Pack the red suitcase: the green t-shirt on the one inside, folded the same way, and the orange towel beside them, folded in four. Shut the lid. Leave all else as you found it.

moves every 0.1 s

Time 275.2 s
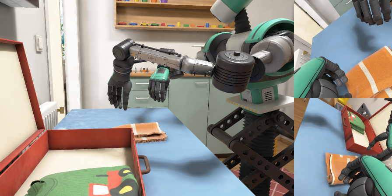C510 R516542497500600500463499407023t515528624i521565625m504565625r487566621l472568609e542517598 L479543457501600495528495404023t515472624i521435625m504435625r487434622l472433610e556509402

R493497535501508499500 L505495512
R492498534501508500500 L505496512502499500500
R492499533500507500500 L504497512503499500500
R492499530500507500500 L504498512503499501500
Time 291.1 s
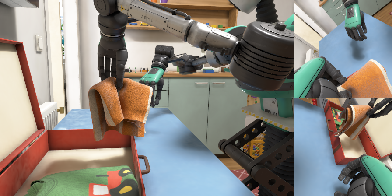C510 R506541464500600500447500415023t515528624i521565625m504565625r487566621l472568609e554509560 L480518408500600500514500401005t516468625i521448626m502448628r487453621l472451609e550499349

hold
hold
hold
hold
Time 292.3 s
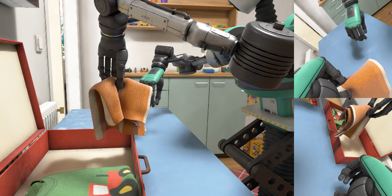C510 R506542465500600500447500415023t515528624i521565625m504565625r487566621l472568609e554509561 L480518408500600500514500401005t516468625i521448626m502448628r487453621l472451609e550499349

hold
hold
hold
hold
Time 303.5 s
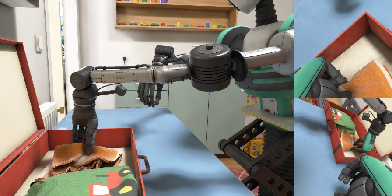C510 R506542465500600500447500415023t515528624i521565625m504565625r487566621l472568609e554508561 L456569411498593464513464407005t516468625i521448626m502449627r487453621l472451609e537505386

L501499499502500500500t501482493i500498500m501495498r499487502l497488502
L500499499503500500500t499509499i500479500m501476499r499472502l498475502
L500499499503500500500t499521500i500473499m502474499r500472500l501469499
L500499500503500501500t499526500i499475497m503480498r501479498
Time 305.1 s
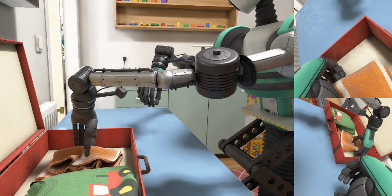C510 R506542465500600500447500415023t515528624i521565625m504565625r487566621l472568609e554508561 L456568410496597478513479403056t515489624i521418626m505417625r488417621l472415609e538508379

L500500499501500500500
L500500500
hold
hold
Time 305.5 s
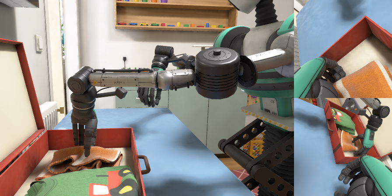C510 R506542465500600500447500415023t515528624i521565625m504565625r487566621l472568609e554508561 L456568410496598479513479403056t515489624i521418626m505417625r488417621l472415609e539508379

L500494500501500500500
L500487501502500500500
L500481502503500501500e500493490
L500479501504500501500
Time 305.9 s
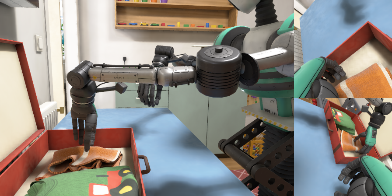C510 R506542465500600500447500415023t515528624i521565625m504565625r487566621l472568609e554508561 L456563411495598481513482403056t515489624i521418626m505417625r488417621l472415609e539507377

L500477500504500501500
L501475499503500500500
L502474498
L502473496
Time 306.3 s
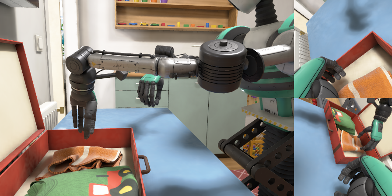C510 R506542465500600500447500415023t515528624i521565625m504565625r487566621l472568609e554508561 L456553410495599485513485402056t515489624i521418626m505417625r488417621l472415609e539504373

L503473494
L504473491499500500500
L505475488
L506477487
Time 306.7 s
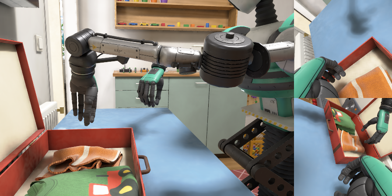C510 R506542465500600500447500415023t515528624i521565625m504565625r487566621l472568609e554508561 L458543406495599484513484402056t515489624i521418626m505417625r488417621l472415609e539501369

L506479487499500499500
L506480487
L505483487
L505487489499500500500
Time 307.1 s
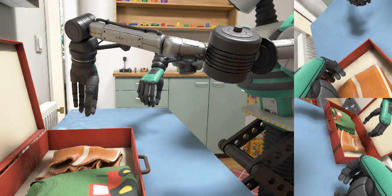C510 R506542465500600500447500415023t515528624i521565625m504565625r487566621l472568609e554508561 L460535401495598483513483402056t515489624i521418626m505417625r488417621l472415609e541498365

L503492493
hold
hold
hold
L500501499502500500500t500506500i500494500m499494500r500494500l500494499
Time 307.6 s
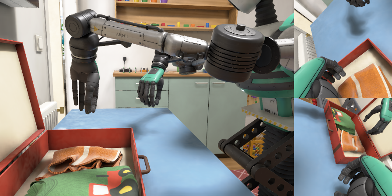C510 R506542465500600500447500415023t515528624i521565625m504565625r487566621l472568609e554508561 L461534400495598482513483402056t515489624i521418626m505417625r488417621l472415609e541497363

L500502497504500500500t500512500i500489500m499489500r500488500l500490498
L499503495506500500500t500516500i500485500m500484500r500484500l500487496e502501495
L499503495507500500500t500517499i500484499m500483500r500483500l500487494
L499505495507500500500t500512498i500488498m500487500r500490500l500491495
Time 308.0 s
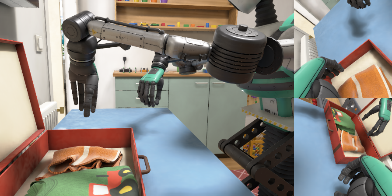C510 R506542465500600500447500415023t515528624i521565625m504565625r487566621l472568609e554509561 L460535399495599489513490401090t515506625i521400626m504401626r488400622l472401605e542498362

L500506495508500500500r500493500
L500508495509500500500
L500509495510500500500
L500510496510500500500
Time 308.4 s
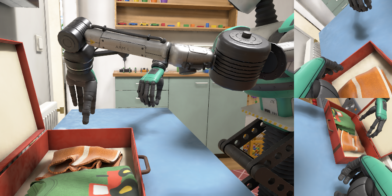C510 R506541465500600500447500415023t515528624i521565625m504565625r487566621l472568609e554509561 L460538397495600501513502401096t515512623i521398625m504394625r488393622l473399604e543502360

L499511496510500500500
L499513496510500500500
L500514496511500500500
L500515497511500500500
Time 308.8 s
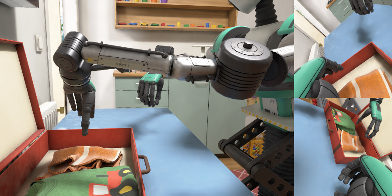C510 R506542465500600500447500415023t515528624i521565625m504565625r487566621l472568609e554509561 L460543396495599515513516402096t515512623i521398625m504394625r488393622l473399604e544506360

L500514497510500500500
L500515498510500500500
L500514499509500500500
L500515500508500500500
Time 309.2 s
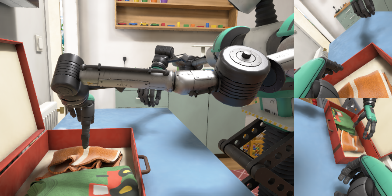C510 R506542465500600500447500415023t515528624i521565625m504565625r487566621l472568609e554509561 L460549396495596529513530405096t515512623i521398625m504394625r488393622l473399604e544509362

L500513500505500500500
L501513500503500500500
L501513501
L500513501
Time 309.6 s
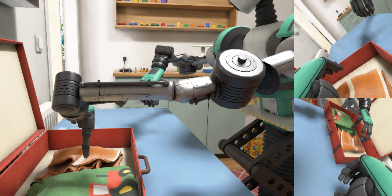C510 R506542465500600500447500415023t515528624i521565625m504565625r487566621l472568609e554509561 L460554396495594534513535407096t515512623i521398625m504394625r488393622l473399604e543511365

L500511501
L500506501
L500502500
hold
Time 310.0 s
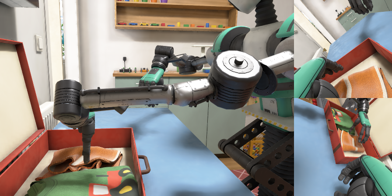C510 R506542465500600500447500415023t515528624i521565625m504565625r487566621l472568609e554509561 L460557397495594534513534407096t515512623i521398625m504394625r488393622l473399604e543511366

hold
hold
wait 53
L500502500
L501505501
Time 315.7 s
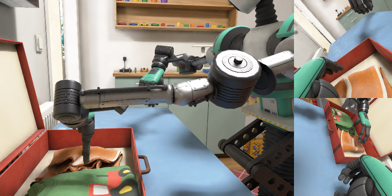C510 R506542465500600500447500415023t515528624i521565625m504565625r487566621l472568609e554509561 L460558396495594534513534407096t515512623i521398625m504394625r488393622l473399604e543511367

L501507502
L502508502
L502506502
L503505503
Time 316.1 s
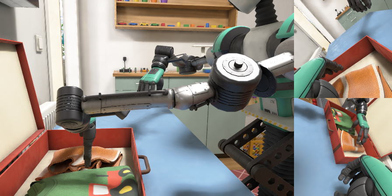C510 R506542465500600500447500415023t515528624i521565625m504565625r487566621l472568609e554509561 L460561397495594534513534407096t515512623i521398625m504394625r488393622l473399604e543513367

L505504503
L508503503
L510501503
L512501503
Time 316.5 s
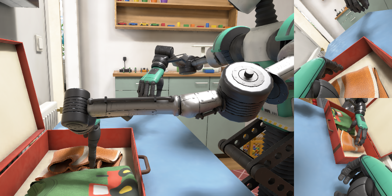C510 R506542465500600500447500415023t515528624i521565625m504565625r487566621l472568609e554509561 L463562399495594534513534407096t515512623i521398625m504394625r488393622l473399604e547517362

L512501503e513508483
L511500502
L511500502
L511500502
